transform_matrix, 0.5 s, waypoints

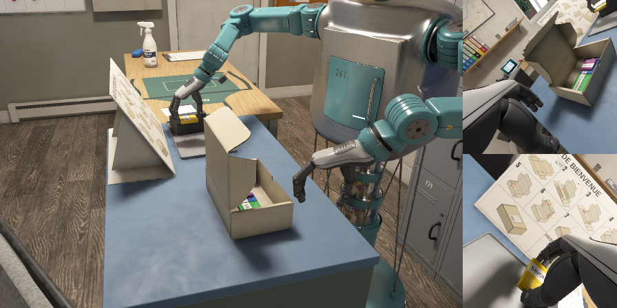R 475 -391 938, 0 0 -100, 96 -27 0, 53, tips 15 10 125, 21 77 125, 4 78 126. L 530 287 1003, 10 -9 -99, -75 65 -14, 61, tips 15 -9 124, 21 -85 125, 4 -85 125. Base. Camera 1042 739 1430, -49 -75 -45, -83 55 0
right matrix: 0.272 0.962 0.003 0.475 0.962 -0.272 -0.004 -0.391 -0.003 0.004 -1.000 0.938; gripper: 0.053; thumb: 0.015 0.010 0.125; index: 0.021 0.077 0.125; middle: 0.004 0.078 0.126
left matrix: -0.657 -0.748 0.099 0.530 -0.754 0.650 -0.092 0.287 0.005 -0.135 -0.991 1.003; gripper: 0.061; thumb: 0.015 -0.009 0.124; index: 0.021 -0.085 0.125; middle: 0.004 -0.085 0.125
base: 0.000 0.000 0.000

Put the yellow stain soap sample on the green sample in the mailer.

right matrix: 0.271 0.963 0.000 0.466 0.963 -0.271 -0.004 -0.313 -0.004 0.002 -1.000 0.977; gripper: 0.038; thumb: 0.016 0.030 0.123; index: 0.021 0.065 0.123; middle: 0.004 0.071 0.124
left matrix: -0.657 -0.748 0.099 0.530 -0.754 0.650 -0.092 0.287 0.004 -0.135 -0.991 1.003; gripper: 0.062; thumb: 0.015 -0.008 0.124
